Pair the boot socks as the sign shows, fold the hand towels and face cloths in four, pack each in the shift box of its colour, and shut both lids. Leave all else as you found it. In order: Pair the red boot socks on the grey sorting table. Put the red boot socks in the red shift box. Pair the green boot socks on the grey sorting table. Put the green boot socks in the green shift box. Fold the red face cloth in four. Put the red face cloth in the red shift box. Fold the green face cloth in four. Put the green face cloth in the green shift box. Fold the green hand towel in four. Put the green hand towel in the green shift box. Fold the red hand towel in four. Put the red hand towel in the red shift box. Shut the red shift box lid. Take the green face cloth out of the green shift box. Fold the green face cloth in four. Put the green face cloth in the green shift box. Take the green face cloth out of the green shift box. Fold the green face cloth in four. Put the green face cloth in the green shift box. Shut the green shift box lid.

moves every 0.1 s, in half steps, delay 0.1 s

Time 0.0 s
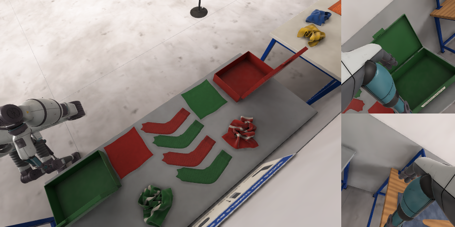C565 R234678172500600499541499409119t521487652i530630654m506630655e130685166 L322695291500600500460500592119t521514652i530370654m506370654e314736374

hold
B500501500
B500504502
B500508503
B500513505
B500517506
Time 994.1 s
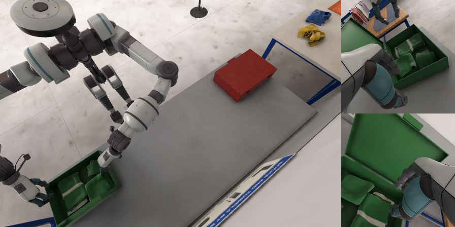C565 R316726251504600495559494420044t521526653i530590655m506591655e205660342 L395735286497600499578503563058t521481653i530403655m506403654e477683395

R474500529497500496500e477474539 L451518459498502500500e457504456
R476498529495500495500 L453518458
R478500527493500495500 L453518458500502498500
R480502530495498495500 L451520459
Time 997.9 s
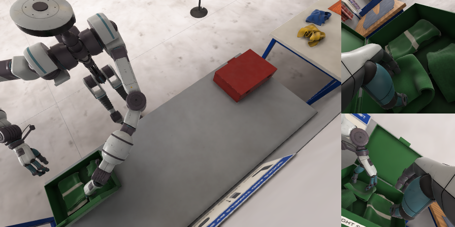C565 R302727282525591466554458427044t521525653i530590655m506591655e186657386 L361780255497600497580504560058t521481653i530403655m506403654e432707369

L500506500
L500508500
L500508500
L500508500
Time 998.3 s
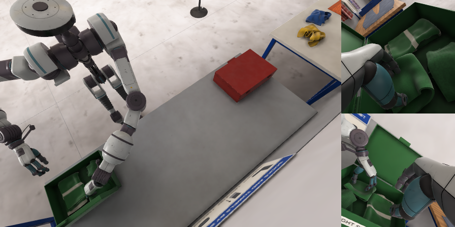C565 R302727282525591466554458427044t521525653i530590655m506591655e186657386 L361781255497600497580504560058t521481653i530403655m506403654e431708370

L500508500
L500508500
hold
R500500500 L500506500
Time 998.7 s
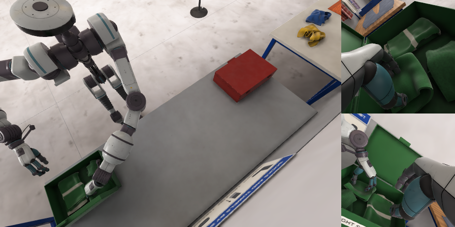C565 R302727282525591466554458427044t521525653i530590655m506591655e186657386 L361782255497600497580504560058t521481653i530403655m506403654e431709370

hold
L500506500
hold
L500506500
hold
L500506500m500499501
hold
Li501499500
hold
L502506500t500496500i500503500m500503500
L504508503t500495500i500505500m500505500
hold
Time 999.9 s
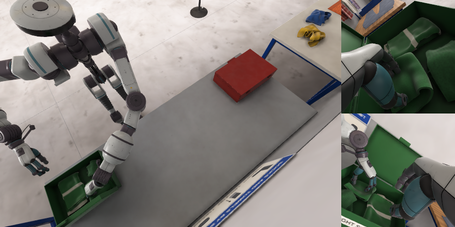C565 R302727282525591466554458427044t521525653i530590655m506591655e186657386 L361782255497600497580505560056t522480653i530403655m506404655e431709370

L506508503t500496500i500505500m500505500
L507506505t500496500i500505500m500505500
L507508505t500496500i500505500m500506500
L507508505t500496500i500505500
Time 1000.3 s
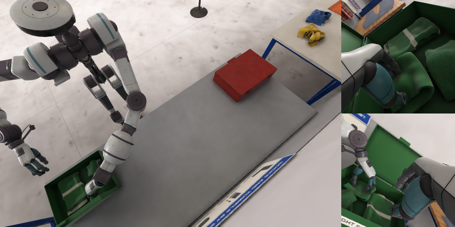C565 R302727282525591466554458427044t521525653i530590655m506591655e186657386 L361782255497600497580505560048t521476653i530407655m506408655e432709370

L507508505t500496500i500506500m500506500
L507508505t500496500m500506499
L508510503t500496500i500507499m500507499
L510510503t500496500i500507499m500507499
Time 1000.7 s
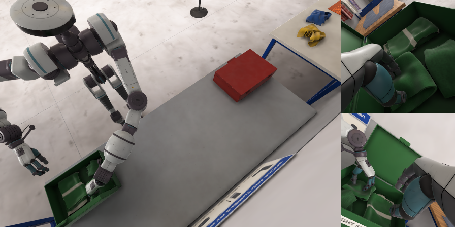C565 R302727282525591466554458427044t521525653i530590655m506591655e186657386 L362782256496600497580505559042t521473653i530410655m506412655e433709371

L509508505t500496500i500504500
L509508505t500496500i500501500m500501500
L509510505t500496500
L509510505t500496500
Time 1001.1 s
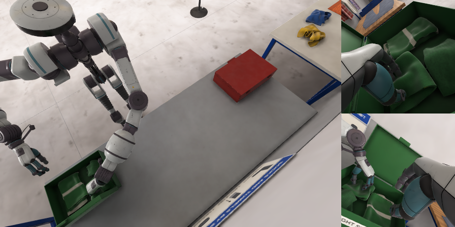C565 R302727282525591466554458427044t521525653i530590655m506591655e186657386 L363782257496600497580505560037t521469653i530411655m506414655e434710372

L510510503t500496500
L510508503t500496500
L509510505t500496500
L509510505t500496500
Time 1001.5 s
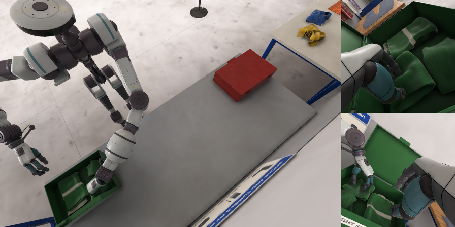C565 R302727282525591466554458427044t521525653i530590655m506591655e186657386 L364782257496600497580505560034t521465653i530409655m506412655e435710372

L509510505t500496500m500502499
L509508505t500496500i500503499
L509510505t500496500m500502499
L510510503t500496500i500502500
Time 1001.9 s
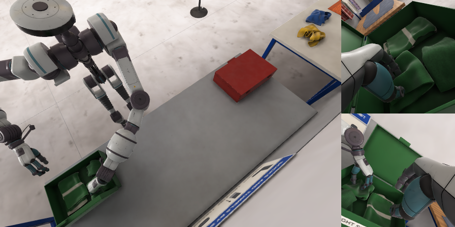C565 R302727282525591466554458427044t521525653i530590655m506591655e186657386 L364782258496600497580505560031t521461653i530409655m506411655e436710373

Lt501496500i500501500m500501500
Lt500495500
hold
Lt500494499
Lt500494499m500502499
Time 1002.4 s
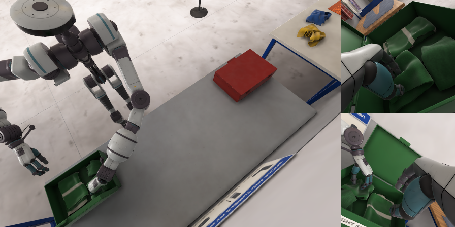C565 R302727282525591466554458427044t521525653i530590655m506591655e186657386 L365782258496600497580505559028t521457654i530407655m506410655e437710373

hold
Lt501495499
Lt501495500m500501500
hold
Lt500495500
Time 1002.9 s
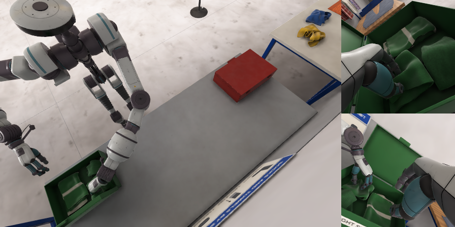C565 R302727282525591466554458427044t521525653i530590655m506591655e186657386 L365782258496600497580505559025t521454654i530407655m506409655e437710373

L504508501t500497499
L504502501t502486495i500511498m500506498
L502496498502500498500t503474490i500519496m500510497
L499490496t504468485i500524494m501513496
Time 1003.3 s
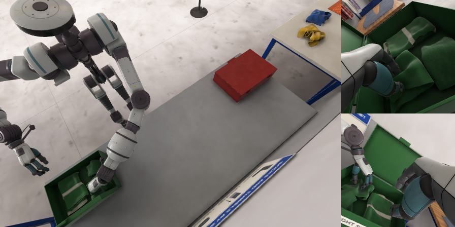C565 R302727282525591466554458427044t521525653i530590655m506591655e186657386 L365782258496600497580504560011t522444651i530414654m506413654e437709373

L495484495503502496500t503475488i500518495
L493482493
L489482492503500496500t503478489
L487486492
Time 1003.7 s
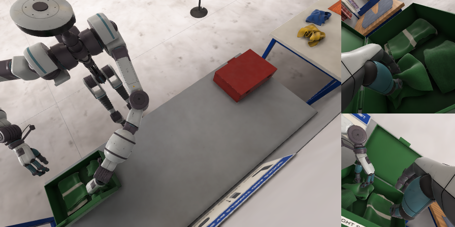C565 R302727282525591466554458427044t521525653i530590655m506591655e186657386 L364778257498600499581502559006t522442651i530416654m506415653e434707371

L485486490503500496500
L487492490
L487494490
L491498495500500498500
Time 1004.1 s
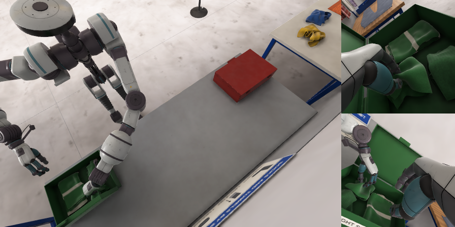C565 R302727282525591466554458427044t521525653i530590655m506591655e186657386 L361776255500600500581500559006t522442651i530416654m506415653e430705368

L494498497
hold
hold
hold
L500488500
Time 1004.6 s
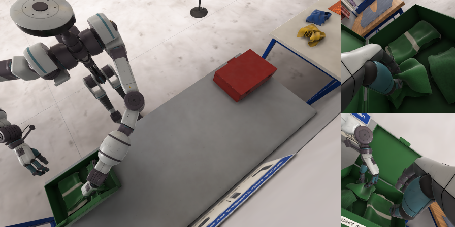C565 R302727282525591466554458427044t521525653i530590655m506591655e186657386 L360776254501600500581499559006t522442651i530416654m506415653e430704368

L500474502
L499458504e516472498
L499450508e520468499
L501444506502498502500e520470501
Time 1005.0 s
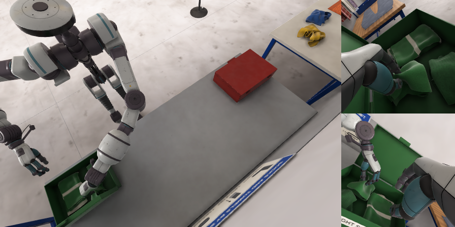C565 R302727282525591466554458427044t521525653i530590655m506591655e186657386 L360768255501600500581499559006t522442651i530416654m506415653e433699368

L501446506e520472503
L505448509500496502500
L511448511500494500500
L516448514500494500500
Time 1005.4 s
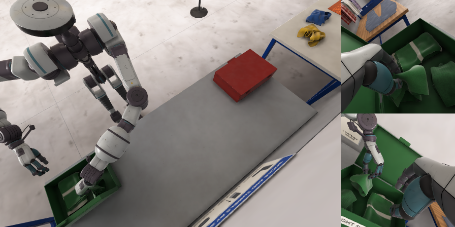C565 R302727282525591466554458427044t521525653i530590655m506591655e186657386 L361755258500600500578500562006t522442651i531416654m506415653e439693369

L518450516500494502500
L524456519500492502500
L529464522500490502500e546474520
L535476525500484502500e553474527
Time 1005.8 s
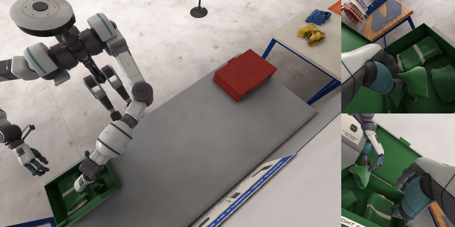C565 R302727282525591466554458427044t521525653i530590655m506591655e186657386 L366747261499600499575501566006t522442651i531416654m506415653e448688372

L540488530500478502500e556480532
L544498532500478500500e556486536
L546496530500478500500e552486535
L547498528500480500500e548486535
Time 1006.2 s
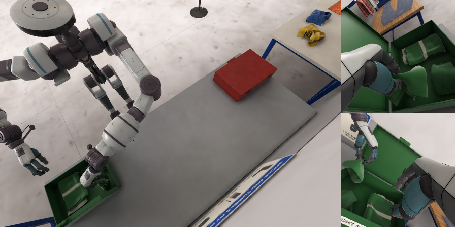C565 R302727282525591466554458427044t521525653i530590655m506591655e186657386 L375745268499600498563502577006t521442651i531416654m507415653e459684380

L547500528500482500500t504478489e546488534
L546498530500482500500e544490536
L546498530500482500500e542490536
L547498528500482500500e540490535
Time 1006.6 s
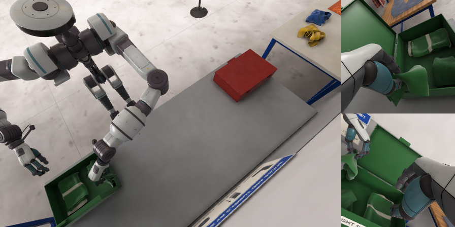C565 R302727282525591466554458427044t521526653i530590655m506591655e186657386 L385744274499600498552503585006t520442650i531416653m507415653e469682388

L547502528502482500500e538494535
L547498528500480500500e535494537
L547498528500480500500e535494537
L547500528500480500500e533494537
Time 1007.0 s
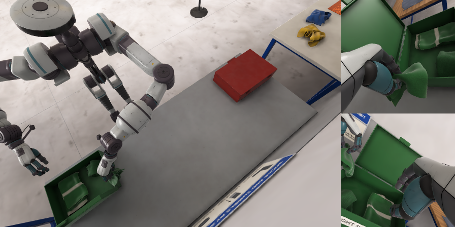C565 R302727282525591466554458427044t521526653i530590655m506591655e186657386 L395744280499600497539503592005t520441650i531417653m507415653e477681396

L547502528500478500500e532498536
L545498524500476500500e528496534
L543502524502474500500
L546504520502472498500
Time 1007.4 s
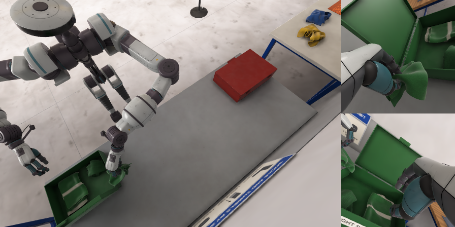C565 R302727282525591466554458427044t521525653i530590655m506591655e186657386 L405745286499600497522503597005t519441650i531417653m507415653e483681403

L546504520500472498500
L544508518500472498500
L544508518500472500500
L544508516500472500500e515502524
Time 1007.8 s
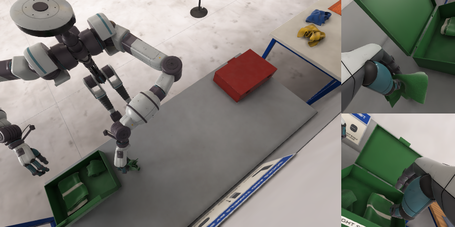C565 R302727282525591466554458427044t521525653i530590655m506591655e186657386 L415746290499600497502503600005t518441650i531417653m507414653e487682409

L546510516500472498500e513502522
L547512514500472498500e512504520
L545516514500472498500e510510517
L547514510500474498500e508508515
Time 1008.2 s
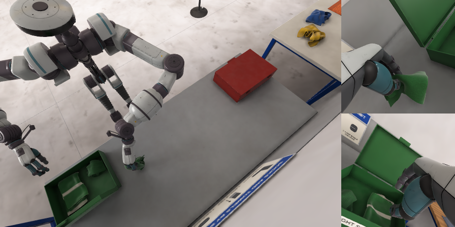C565 R302727282525591466554458427044t521525653i530590655m506591655e186657386 L425749293500600497481503598005t517441650i531418653m507414653e490684413

L547516510500474498500e506510513
L545516510500472500500e506510513
L545518510500472500500e505510511
L548516506500472498500
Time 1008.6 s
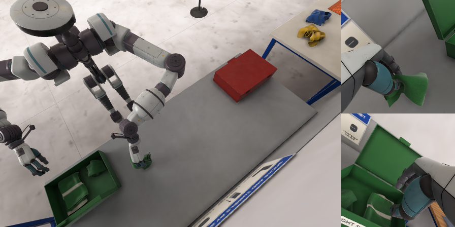C565 R302727282525591466554458427044t521525653i530590655m506591655e186657386 L435752296501600497462503592005t516441650i531418653m507414653e491686416

L546518506500472498500
L540518505500474498500
L536516505500478498500
L526510503500484498500
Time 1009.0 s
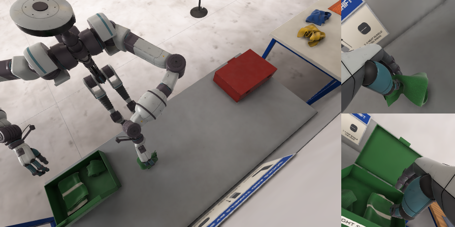C565 R302727282525591466554458427044t521525653i530590655m506591655e186657386 L444756297502600498445503583004t515441650i531418653m507414654e491689417

L518508502500490500500
L508504501500494500500
hold
hold
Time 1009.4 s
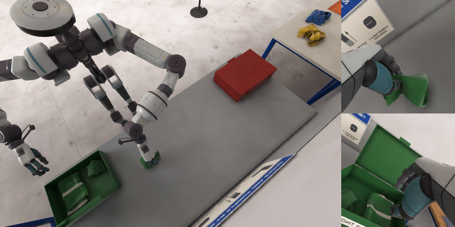C565 R302727282525591466554458427044t521525653i530590655m506591655e186657386 L446757297502600498441503581004t515441650i531418653m507414654e491690418

hold
L500500500
B498500500
B490502500
B478505500
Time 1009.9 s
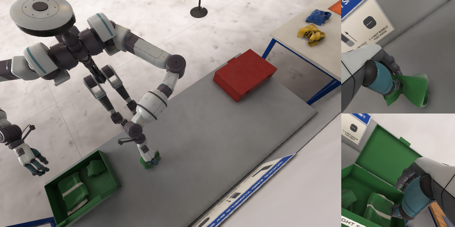C565 R302728282525591466554458427044t521526653i530590655m506591655e185657387 L446758298502600498441503581004t515441650i531418653m507414654e490690419

B466508500
B455510501
B446511501
B440513501
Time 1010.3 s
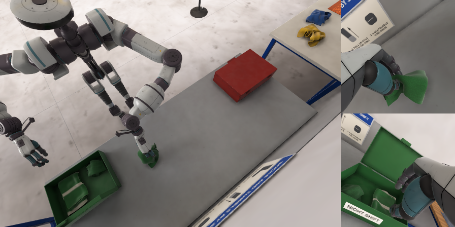C565 R294727300525591466554458427044t521525653i530590655m506591655e178657403 L438757315502600498441503581004t515441650i531418653m507414654e483690436

B437514500
B437514500
B439513500
R500500500 B443512501
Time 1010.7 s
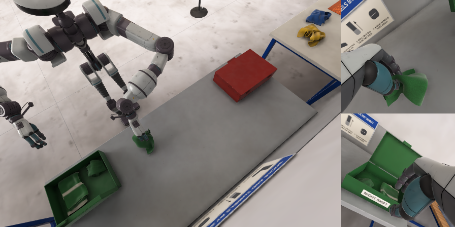C565 R283727325525591466554458428044t521525653i530590655m506591655e166657429 L427757341502600498441503580004t515441650i531418653m507414654e471690461

B449511501
B457509501
B468507500
B480504500
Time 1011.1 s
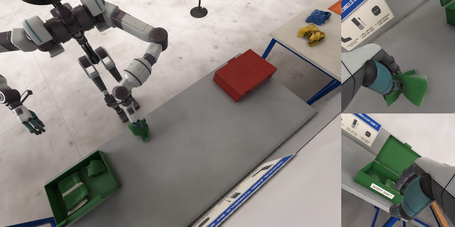C565 R275727344525590466554457428044t521525653i530590655m506591655e158657446 L419756360502600497441504580004t515441650i531418653m507414654e463690480

hold
hold
hold
hold
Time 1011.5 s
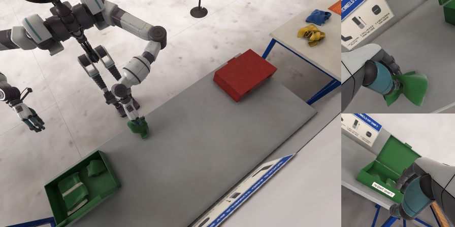C565 R274728344525591466555458428044t521526653i530590655m506591655e158657448 L418757360502600498441503580004t515441650i531418653m507414654e463690481

hold
hold
hold
hold
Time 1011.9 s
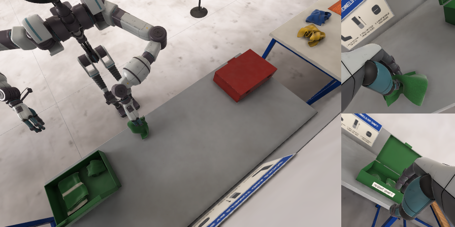C565 R274727345525591466555458428044t521525653i530590655m506591655e157657448 L418757361502600497441503580004t515441650i531418653m507414654e463690481

hold
hold
hold
R516502504498500498500
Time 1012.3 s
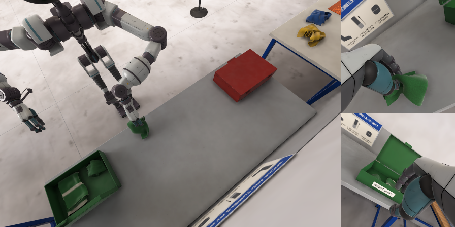C565 R274727344525591466555458428044t521525653i530590655m506591655e157657448 L418757360502600498441503580004t515441650i531418653m507414654e463690481

R535508507494500497500
R558514508493500495500
R569516509493500493500
R575518512491500493500
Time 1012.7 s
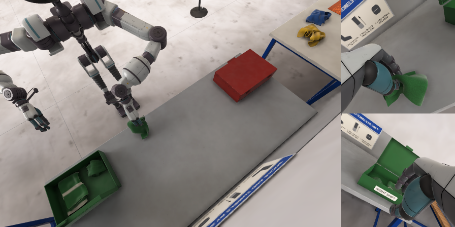C565 R285730346529588462553453430044t521525653i530590655m506591655e158668442 L418757360502600498441503580004t515441650i531418653m507414654e463690481

R575518514489502492500
R575520516489502492500
R574522518491500493500
R572524518491500495500
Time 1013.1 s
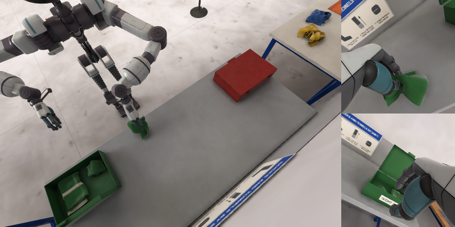C565 R301734349533583455549445433045t521525653i530590655m506591655e163678428 L418757360502600498441503580004t515441650i531418653m507414654e463690481

R572524518491500495500e543492407
R572524520491500493500e555474392
R572528522489500492500e568472384
R572530524487500492500
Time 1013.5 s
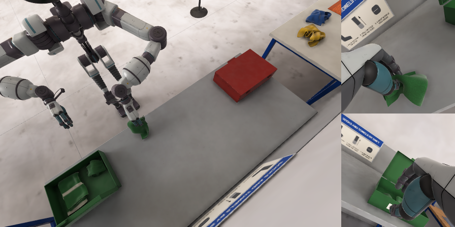C565 R317739353537578449546437437045t521525653i530590655m506591655e175675406 L418757360502600498441503580004t515441650i531418653m507414654e463690481

R569530525485500490500
R567532525485500490500e590520401
R567534527485500490500e592538411
R570540531483500488500e604554413
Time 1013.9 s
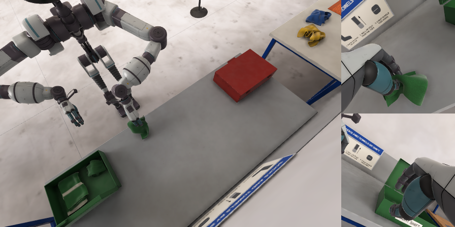C565 R331744358543569442541428444045t521525654i530590655m506591655e193678386 L418757360502600498441503580004t515441650i531418653m507414654e463690481

R571540529481500487500e609558420
R565540527483500490500e606556433
R563540526483500490500e606560445
R561544528483500490500e605566455
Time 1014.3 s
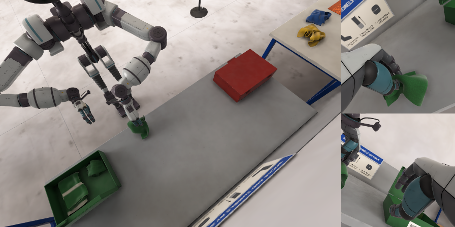C565 R345752364549557434534418454045t521525654i530590655m506591655e216690371 L418757360502600498441503580004t515441650i531418653m507414654e463690481

R561544530483500490500e601570467
R555540529485500490500e590566478
R545534524487500490500e566564492
R534528519491500495500e540556503
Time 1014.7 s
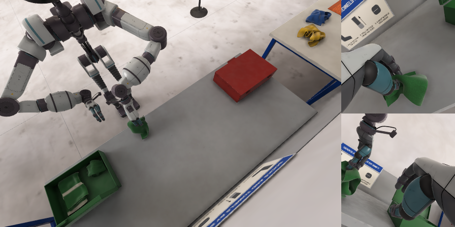C565 R357760370553545428527411464045t521525654i530590655m506591655e234705366 L418757360502600498441503580004t515441650i531418653m507414654e463690481

R522518513494500497500e521542509
R511508508
hold
hold
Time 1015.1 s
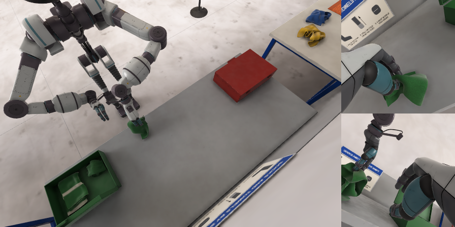C565 R360763372554543427525410466045t521525654i530590655m506591655e237710367 L418757360502600498441503580004t515441650i531418653m507414654e463690481

hold
hold
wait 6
L502488500
L502474500498500500500
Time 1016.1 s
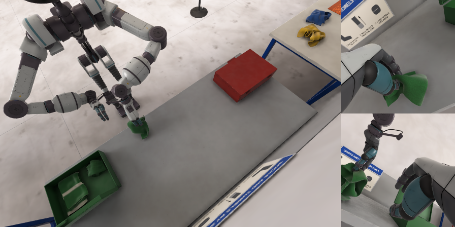C565 R360763372554543427526410466045t521525654i530590655m506591655e237710367 L418755360502600497441503580004t515441650i531418653m507414654e463689481

L504458499498500498500
L506450501498500498500
L506444499e508468503
L506446501498500498500e508468503
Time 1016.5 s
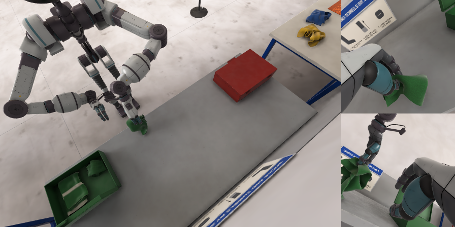C565 R360763372554543427526410466045t521525654i530590655m506591655e237710367 L419746360503600496441505580004t515441650i531418653m507414654e464685482

L506444499496500497500e505470505
L506444501e505472505
L508444501498498498500e505472505
L508450501498498498500e504476503
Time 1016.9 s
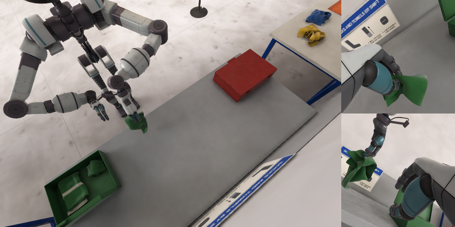C565 R360763372554543427526410466045t521525654i530590655m506591655e237710367 L421734360505600494441508580004t515441650i531418653m507414654e465679483

L508444499496500497500e503472504
L506444501e505472507
L506446503498500498500e503474504
L508446501496500497500m499510497e503474504
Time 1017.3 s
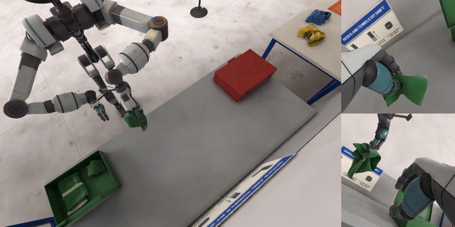C565 R360763372554543427526410466045t521525654i530590655m506591655e237710367 L422723360506599492441510580004t515440650i531418653m507414654e466673484

L508444501496500497500e503474506
L508448503e503476506
L508444501498498498500e503472506
L510448501496498497500e503474506
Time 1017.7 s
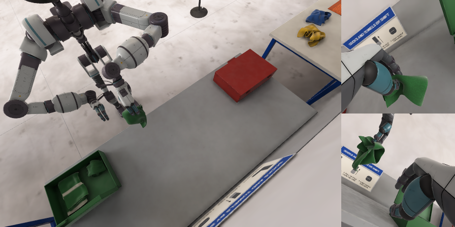C565 R360763372554543427526410466045t521525654i530590655m506591655e237710367 L424711361508599490441513580004t515440649i531418653m506414654e467667485

L508446503496500497500e503474506
L508446503496500497500e503476506
L508450503e501478506
L506456503498500498500e499480504
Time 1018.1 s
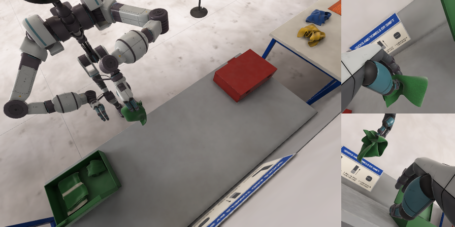C565 R360763372554543427526410466045t521525654i530590655m506591655e237710367 L426700361509599487441516579004t515440649i531418653m506414654e467662487

L504468501e500484502
L504482501e502490502
hold
L502494500
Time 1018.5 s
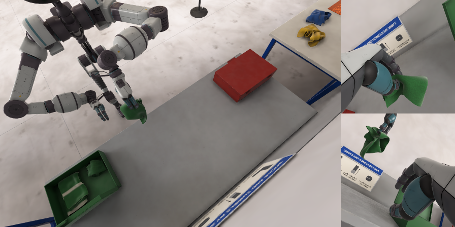C565 R360763372554543427526410466045t521525654i530590655m506591655e237711367 L427695361510599487442517579004t515440649i531418653m506413654e467660487

hold
L500500500498500500500
hold
hold
